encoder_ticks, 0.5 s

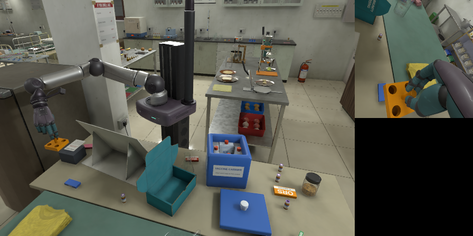R joints 56 75 84 70 -40 74 -68, 606 -90 263, 0 0 -100, 25 97 0, 5, tips 16 35 124, 24 55 125, 6 56 125, -10 41 57, -21 40 52. Torso joints 649. Base. Camera 828 894 793, -64 -60 -47, -68 73 -1
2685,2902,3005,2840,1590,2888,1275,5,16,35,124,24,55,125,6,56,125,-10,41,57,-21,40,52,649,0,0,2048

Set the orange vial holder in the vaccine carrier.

2723,2811,3112,3034,1663,2932,1310,0,17,47,120,22,49,123,5,49,122,-11,43,56,-22,42,51,649,0,0,2048
